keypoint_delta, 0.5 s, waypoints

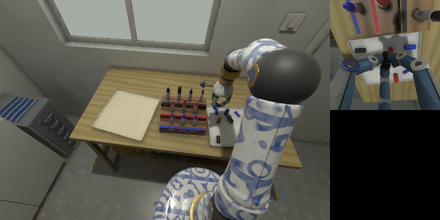R 255 571 479, 0 100 0, 69 0 73, 10, tips 0 -12 146, 12 7 146, -11 6 147. Base. Camera 751, 0 79 61, 100 0 0

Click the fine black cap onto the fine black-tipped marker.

R449416568507500506493500492t500509496i488493493m512494493 B500500500
